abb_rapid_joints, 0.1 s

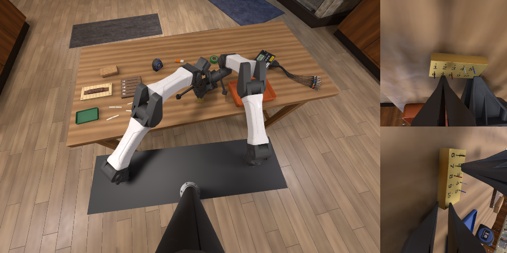R joints 2 67 53 60 39 3, 515 -148 16, -3 78 -63, 3 63 78, 15. L joints 45 63 43 48 76 -27, 457 -126 35, 13 -48 -87, 96 26 0, 0. Camera 10 -7 681, 38 -4 -93, -12 -99 0
T_ROB_R: MoveAbsJ [2.2,66.5,53.4,60.1,38.7,2.9], vmax, fine, tool0;
T_ROB_R: g_MoveTo 15.2;
T_ROB_L: MoveAbsJ [44.7,63.1,42.6,47.7,75.5,-26.6], vmax, fine, tool0;
T_ROB_L: g_MoveTo 0.0;

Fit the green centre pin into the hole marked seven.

T_ROB_R: g_MoveTo 14.0;
T_ROB_L: MoveAbsJ [44.7,63.3,42.4,47.8,75.6,-26.6], vmax, fine, tool0;
